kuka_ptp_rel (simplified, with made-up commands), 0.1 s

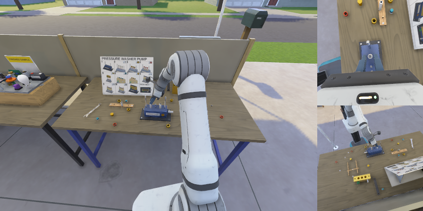R joints 3 37 91 32 51 -98, 671 61 136, 11 41 -91, 97 -26 0, 22. Torso joints 465. Base. Camera 6 135 703, 73 -13 -67, -18 -98 0

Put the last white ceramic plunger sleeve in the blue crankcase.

PTP_REL {A1 -0.88, A2 -1.00, A3 -1.79, A4 -1.50, A5 1.75, A6 3.23}
